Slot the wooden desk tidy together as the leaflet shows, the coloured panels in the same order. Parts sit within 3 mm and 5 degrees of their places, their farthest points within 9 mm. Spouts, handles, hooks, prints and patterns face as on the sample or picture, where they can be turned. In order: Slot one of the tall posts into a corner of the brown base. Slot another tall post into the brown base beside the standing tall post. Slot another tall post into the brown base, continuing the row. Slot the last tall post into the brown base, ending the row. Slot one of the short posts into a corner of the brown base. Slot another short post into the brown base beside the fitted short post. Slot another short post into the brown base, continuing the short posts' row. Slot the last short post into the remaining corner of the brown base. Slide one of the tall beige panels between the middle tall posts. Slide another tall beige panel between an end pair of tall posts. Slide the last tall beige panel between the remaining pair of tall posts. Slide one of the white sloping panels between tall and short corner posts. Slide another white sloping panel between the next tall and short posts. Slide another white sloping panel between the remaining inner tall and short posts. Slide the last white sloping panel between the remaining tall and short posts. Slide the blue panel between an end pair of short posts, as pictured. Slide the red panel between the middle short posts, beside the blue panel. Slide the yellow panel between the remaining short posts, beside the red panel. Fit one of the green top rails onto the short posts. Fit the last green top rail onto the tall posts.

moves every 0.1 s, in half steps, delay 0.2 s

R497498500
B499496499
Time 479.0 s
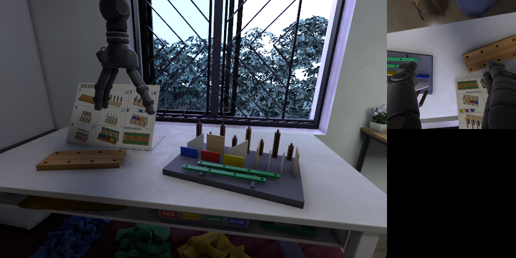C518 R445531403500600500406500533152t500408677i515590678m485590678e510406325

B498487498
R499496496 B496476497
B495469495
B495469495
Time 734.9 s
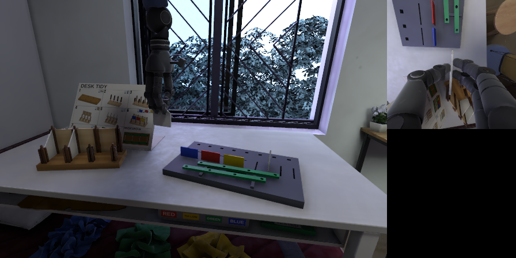C518 R468534416500600496453497412000t500488677i515511678m485511679e519415330

R411496511500538500500e466480546
R413496510501538502500e463476543
R413496510501538502500e466492543
R414496511501540502500e471508543
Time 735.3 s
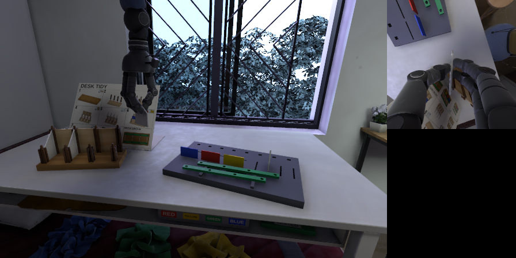C518 R447534419499600497428497431000t500488677i515511678m485511679e512412341

R414496511500540500500t500503498m500495497e470514548
R414500511500538500500e468516549
R411500511500538503500e466512546
R413498510500538503500e467516545
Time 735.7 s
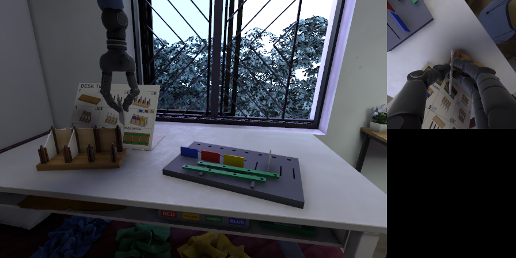C518 R432534421498600498413497451000t500488676i515511678m485510678e505413351

R419502507500536500500e467520545
R427504508500532500500e466518543
R440506507500526500500e469512535
R454508505501520502500
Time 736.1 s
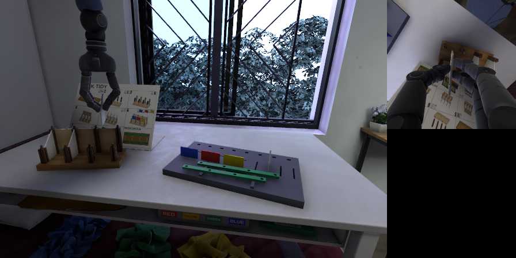C518 R415535423497600498403497476000t500488676i515511678m485510678e496415361

R469512501501514502500
R482510500500508500500
hold
hold
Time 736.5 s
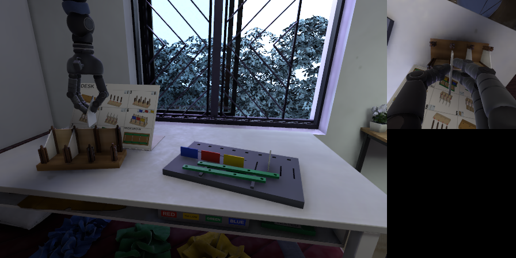C518 R406538424497600499401497490000t500488676i515511678m485510678e493417365

hold
hold
hold
hold
R496500498500498500500
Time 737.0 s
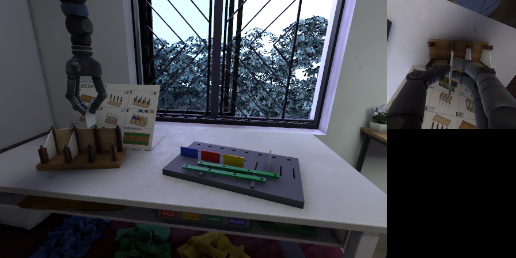C518 R406538424497600499401497490000t500488676i515511678m485510678e492417366

R496504498500496497500
R497506497499496496500t500504499i500496498m500497499
R497506497499494496500
R496508498
R496512498
